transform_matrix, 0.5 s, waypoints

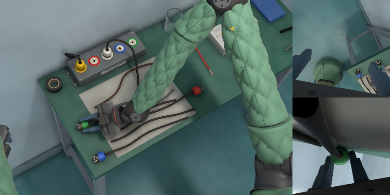R 730 -302 23, 84 29 -46, -48 78 -40, 30. L 876 -33 319, 0 0 -100, 0 -100 0, 110. Camera 504 235 1424, 2 -45 -89, -97 -22 9
right matrix: -0.240 -0.482 0.843 0.730 -0.558 0.779 0.287 -0.302 -0.795 -0.401 -0.456 0.023; gripper: 0.030
left matrix: 1.000 0.001 -0.002 0.876 0.001 -1.000 0.002 -0.033 -0.002 -0.002 -1.000 0.319; gripper: 0.110

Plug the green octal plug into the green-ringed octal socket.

right matrix: -0.244 -0.513 0.823 0.727 -0.579 0.758 0.300 -0.311 -0.778 -0.403 -0.482 0.062; gripper: 0.000
left matrix: 1.000 0.001 -0.002 0.876 0.001 -1.000 0.003 -0.034 -0.002 -0.003 -1.000 0.318
